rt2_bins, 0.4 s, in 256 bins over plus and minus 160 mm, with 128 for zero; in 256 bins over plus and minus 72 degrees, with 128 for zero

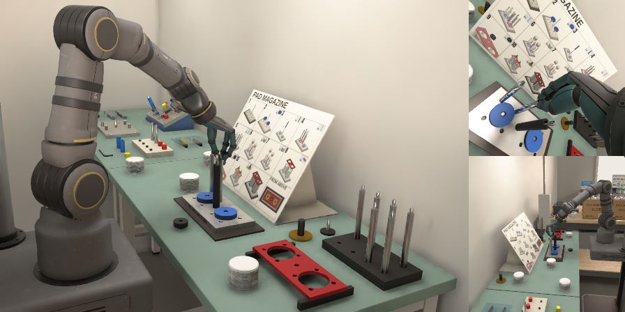R 453 208 996, 1 0 -100, 100 0 1, 1, tips 13 32 104, 20 44 105, 6 47 106. Base. Camera -48 -817 1340, 45 85 -29, 89 -46 3

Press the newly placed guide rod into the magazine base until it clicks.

0 128 128 123 128 128 128 255 128 129 128 128 127 128 127 126 127 128 128 128
